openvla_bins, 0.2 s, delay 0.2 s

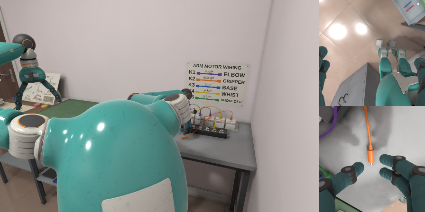R 153 154 1191, 0 94 35, 44 31 -84, 23, tips 0 -20 145, 12 19 147, -12 19 147. L -507 -18 813, 1 93 37, 91 -17 39, 126, tips 0 75 145, 12 -74 147, -12 -74 147. Base. Camera 1453, -1 -93 -36

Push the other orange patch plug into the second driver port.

128 137 132 128 128 128 47 128 128 128 128 128 128 128 128 128 128 128 128 128 128 128 255 128 128 128 128 128 128 128 128 128 128 128 128
